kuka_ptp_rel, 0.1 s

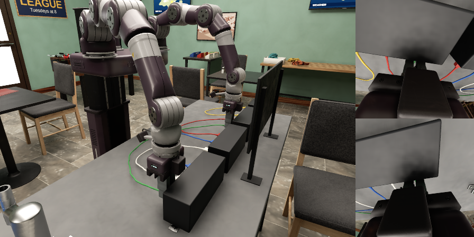R joints 26 74 14 54 0 38 -26, 513 -410 48, -1 1 -100, -1 -100 -1, 11. L joints -10 69 13 72 1 28 9, 507 111 43, -4 0 -100, 0 -100 0, 11. Torso joints 878. Base. Camera 767 -782 439, -47 80 -38, 86 51 1

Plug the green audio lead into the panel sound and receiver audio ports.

R: PTP_REL {A1 0.05, A2 -0.20, A3 0.13, A4 0.24, A5 0.03, A6 -0.19, A7 -0.08}
R: GRIP(24.6)
L: PTP_REL {A1 -0.03, A2 -0.10, A3 0.10, A4 0.16, A5 0.00, A6 -0.19, A7 0.03}
L: GRIP(0.0)
